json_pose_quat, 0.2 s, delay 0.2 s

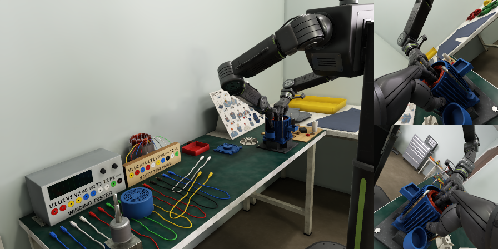R 457 -133 137, -8 24 -97, -26 93 25, 28, tips 12 20 104, 20 61 105, 5 61 106, -9 36 47, -18 35 43. L 431 -42 138, 6 -25 -97, -27 93 -25, 28, tips 13 -20 104, 20 -60 106, 7 -61 106, -8 -35 47, -18 -35 43. Base. Camera -596 1105 627, 82 -50 -29, -54 -84 -8
{"right": {"position": [0.457, -0.133, 0.137], "rotation": [0.026, 0.138, -0.982, -0.124], "gripper": 0.028, "thumb": [0.012, 0.020, 0.104], "index": [0.020, 0.061, 0.105], "middle": [0.005, 0.061, 0.106], "ring": [-0.009, 0.036, 0.047], "little": [-0.018, 0.035, 0.043]}, "left": {"position": [0.431, -0.042, 0.138], "rotation": [0.011, -0.141, 0.982, -0.127], "gripper": 0.028, "thumb": [0.013, -0.020, 0.104], "index": [0.020, -0.060, 0.106], "middle": [0.007, -0.061, 0.106], "ring": [-0.008, -0.035, 0.047], "little": [-0.018, -0.035, 0.043]}, "base": [0.000, 0.000, 0.000]}

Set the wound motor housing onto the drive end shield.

{"right": {"position": [0.457, -0.134, 0.137], "rotation": [0.025, 0.139, -0.982, -0.127], "gripper": 0.030, "thumb": [0.012, 0.019, 0.104], "index": [0.020, 0.063, 0.105], "middle": [0.006, 0.063, 0.106]}, "left": {"position": [0.431, -0.042, 0.137], "rotation": [0.011, -0.140, 0.981, -0.132], "gripper": 0.030, "thumb": [0.013, -0.018, 0.104], "index": [0.021, -0.062, 0.106], "middle": [0.007, -0.062, 0.106]}}
